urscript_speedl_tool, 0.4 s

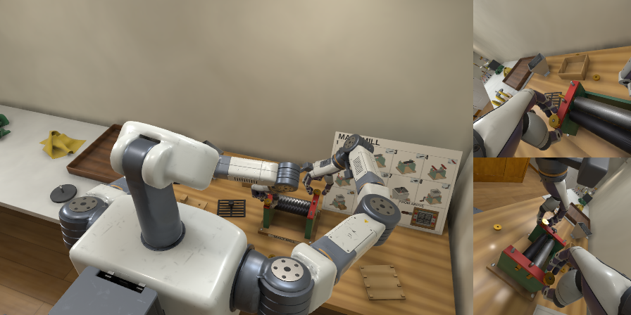R 254 905 918, 1 100 0, -96 1 27, 30, tips 15 25 124, 24 69 125, 7 69 125, -10 40 66, -22 39 59. L 78 906 875, 1 100 0, 56 0 -83, 30, tips 15 -25 124, 24 -70 126, 7 -69 125, -10 -40 66, -21 -39 59. Base. Camera 1780, -2 63 78, 100 3 0

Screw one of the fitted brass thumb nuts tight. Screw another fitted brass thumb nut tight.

speedl(in_tool([-0.001, 0.000, 0.003, 0.00, 0.00, 0.00]), a=5) # right
rq_move(182) # right
set_thumb([0.000, 0.008, 0.000]) # right
set_index([0.000, -0.006, 0.000]) # right
set_middle([0.000, -0.006, 0.000]) # right
set_ring([0.000, 0.000, 0.000]) # right
set_little([0.000, 0.000, 0.000]) # right
speedl(in_tool([0.000, 0.000, 0.000, 0.00, 0.00, 0.00]), a=5) # left
rq_move(182) # left
set_thumb([0.000, -0.006, 0.000]) # left
set_index([-0.001, 0.009, -0.001]) # left
set_middle([0.001, 0.005, 0.000]) # left
set_ring([0.000, 0.000, 0.000]) # left
set_little([0.000, 0.000, 0.000]) # left
set_base([0.000, 0.000, 0.000])
